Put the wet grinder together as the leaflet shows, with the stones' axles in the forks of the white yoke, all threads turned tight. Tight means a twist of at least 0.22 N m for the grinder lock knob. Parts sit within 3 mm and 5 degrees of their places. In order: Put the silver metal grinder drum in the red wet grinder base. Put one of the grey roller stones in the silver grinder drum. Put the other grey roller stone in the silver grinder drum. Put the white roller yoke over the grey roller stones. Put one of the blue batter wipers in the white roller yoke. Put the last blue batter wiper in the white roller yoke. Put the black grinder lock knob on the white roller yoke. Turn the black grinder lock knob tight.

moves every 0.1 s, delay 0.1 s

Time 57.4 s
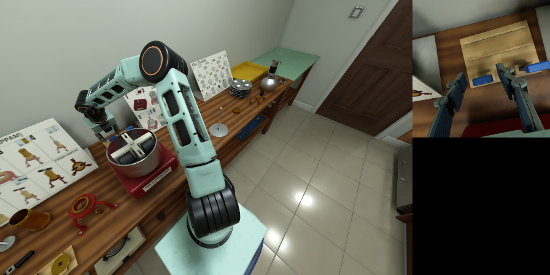C549 R372637375467591527565500576058e473537341

hold
hold
R500500500500500500468
hold
hold
hold
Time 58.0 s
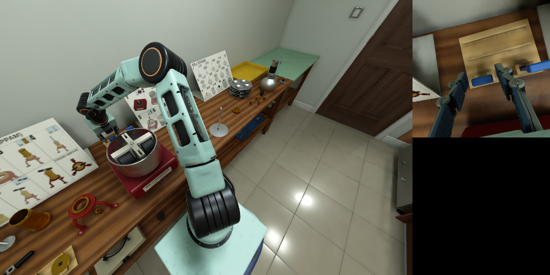C549 R372638375467591527565500576042e473537341

hold
hold
R500498500
R500490500
R500479500
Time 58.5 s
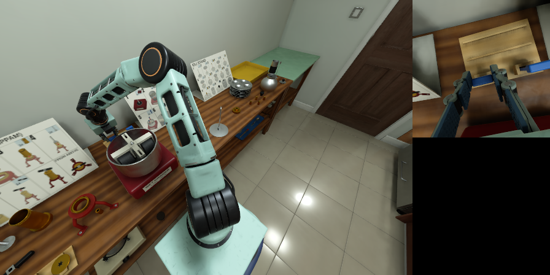C549 R372637375467591527565500576036e474536341

R500468500500498500500
R500461500500495500500
R500459500500490500500e518495503
R500461499500485500500
R500463500500482500500
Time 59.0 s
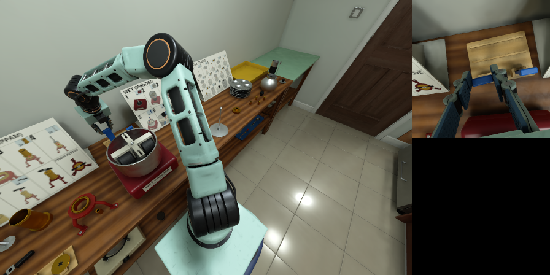C549 R372618375464590524556500583036e481533341

R500463500500481501500
R500463500500482501500
R500463500500482500500
R499463500500482500500
R499463499500482501500
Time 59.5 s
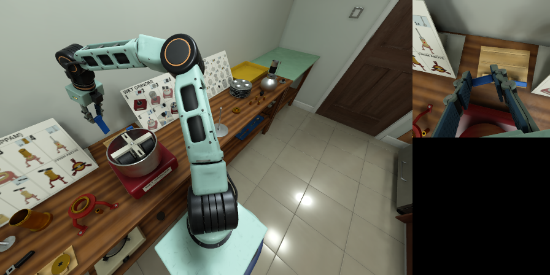C549 R372598375458590511525500597036e486535344

R502465498500482501500
R505468497500482500500
R508473495500482500500
R512478492500482501500
R518483490500482501500
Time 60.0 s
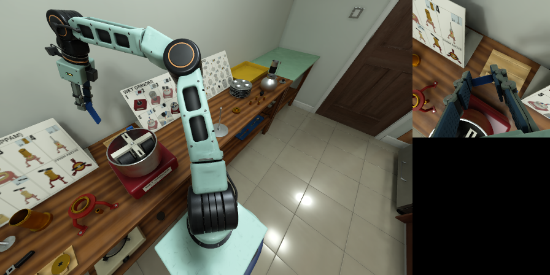C549 R375581373456590496491500600036e487537346

R523488488500482500500
R527494486500482500500
R530498484500482500500
R532499483499482500500
R533500481499482499500
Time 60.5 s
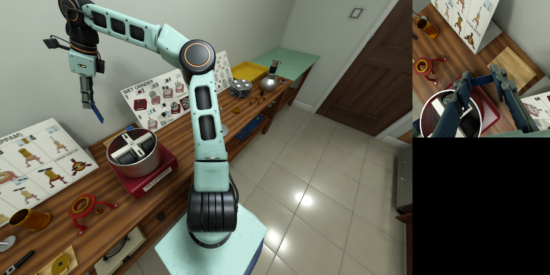C549 R389576365458589482459499591036e498538349

R534501482499482499500
R533501482499482500500
R530505484499482500500
R526510486499484499500
R517515491499490499500
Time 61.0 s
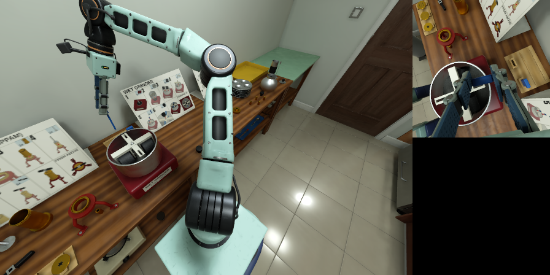C549 R406578356466589469432499573036e510542351

R508517496
R503512499
hold
hold
hold
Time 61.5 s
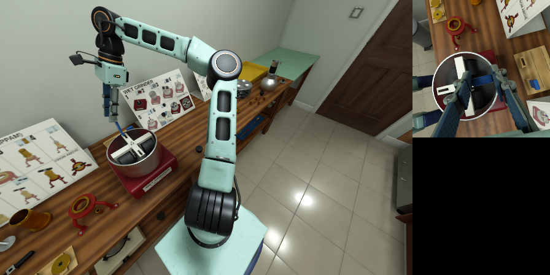C549 R409583354468589467427500569036e512545352

R500501499501500499500
R500503498503500497500
R500504496504500496500
R500504496504500495500
R500504498503500496500
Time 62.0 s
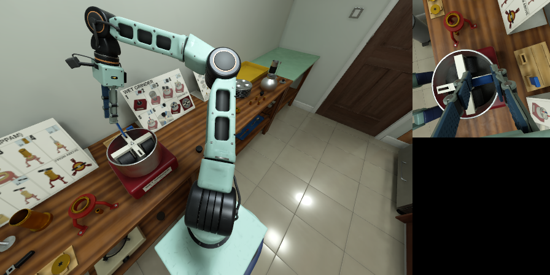C549 R409585353473592471427500569036e510542351

R500505499
R500506500
R500506500
R500506500
R500506500
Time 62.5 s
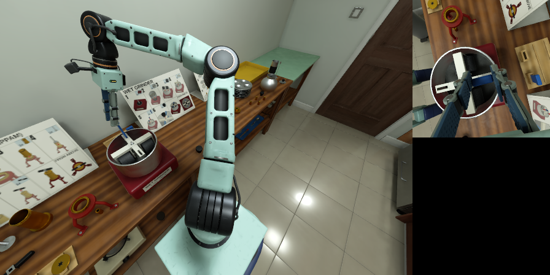C549 R409588353475593472427501569036e510542351

R500505500
R500504500
hold
hold
hold
R500509500
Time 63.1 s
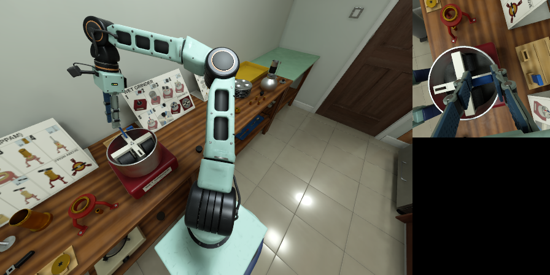C549 R409589353475593472427501569036e510543351

R500519500
R500527500
R501528501
R501525500
R500521500
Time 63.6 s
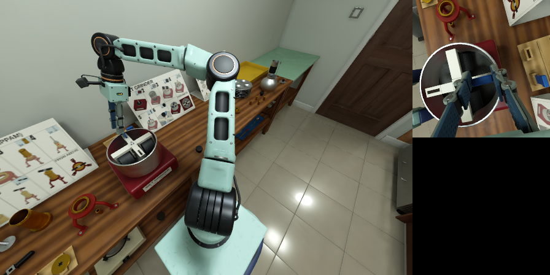C549 R409601353475593472427501569036e512548354

R500516500
R500512500
R500507500
hold
hold
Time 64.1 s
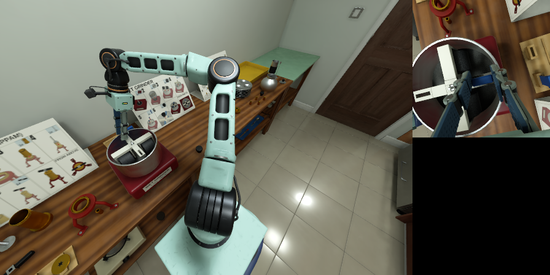C549 R409608353475593472427501569036e513550355

hold
R500499500500500500513
hold
R500500500
hold
hold
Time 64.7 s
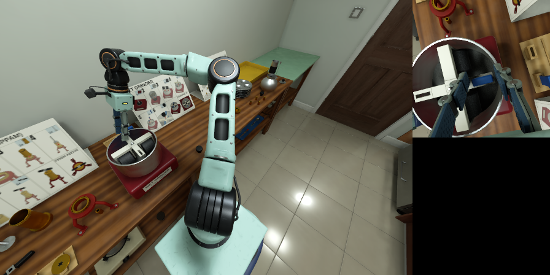C549 R409608353475593472427501569049e513550355

hold
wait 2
R500489500
R499478501500501500508
R496474507500505500500
R492478514500510500500
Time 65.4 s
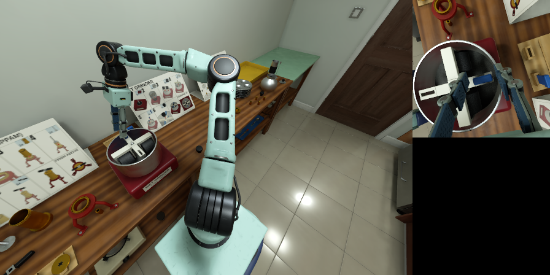C549 R409600354474593473430501571058e512547353

R489488520500514501500
R488496523500517501500
R487499526500518501500
R486500526500519501500
R485500527500519501500
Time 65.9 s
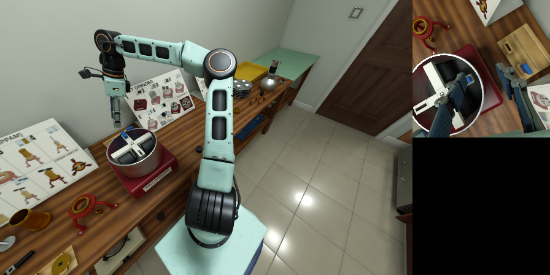C549 R402597366466592482454501589058e509543352

R486500527500519501500
R487501526500519501500
R487501524501518501500
R488503523501518501500
R489506521501519501500
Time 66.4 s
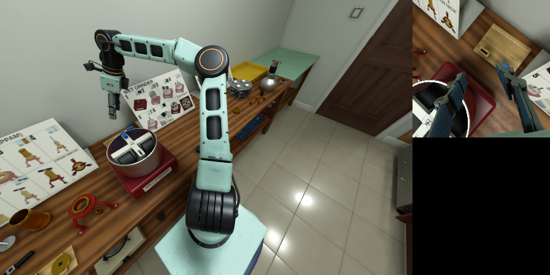C549 R395598380461592495488501599057e503541351

R491508519501519501500
R491509517501518501500
R492512515501518501500
R493514513500519501500
R495517511500519501500
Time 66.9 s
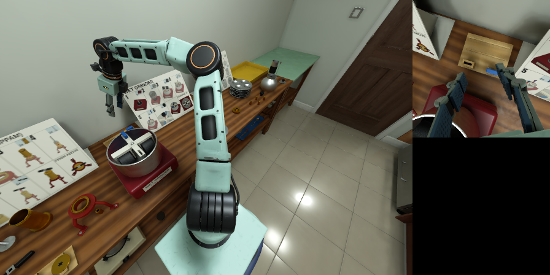C549 R390604389460591509523500597057e499539349

R496519509501518500500
R497521507501518500500
R498523505501519501500
R499525504501519501500
R499526502501517501500
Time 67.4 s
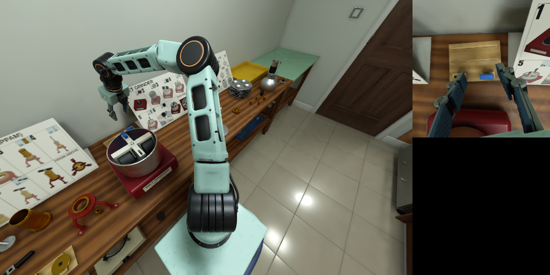C549 R389615393465591523555500584058e494535346

R500524501500512500500
R501519500500506500500
R501511500
R500504500
hold
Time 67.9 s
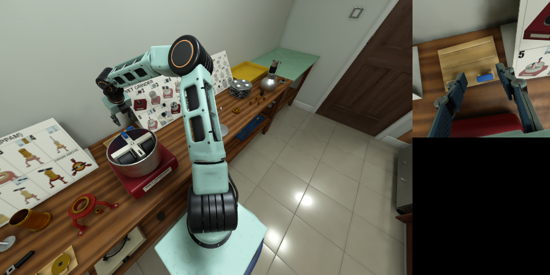C549 R389624393467590527564500577058e490535345

hold
R499508501500501500500
R499518502
R499525502
R499526501500501500500
R500522500
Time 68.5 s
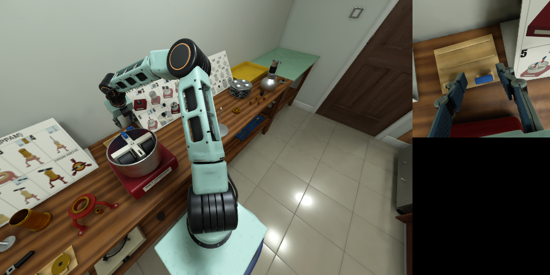C549 R388632394468591527565500576058e488538347

R500516500
R501508500
hold
hold
R500500500
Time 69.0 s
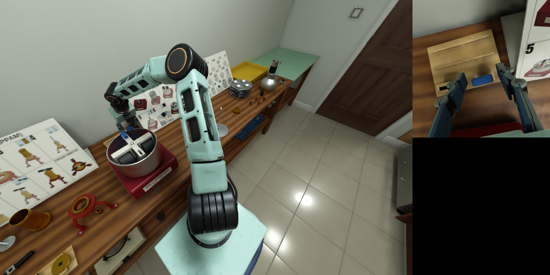C549 R388637394468590528565500576058e487539348

R500500500500500500468
hold
hold
hold
hold
hold
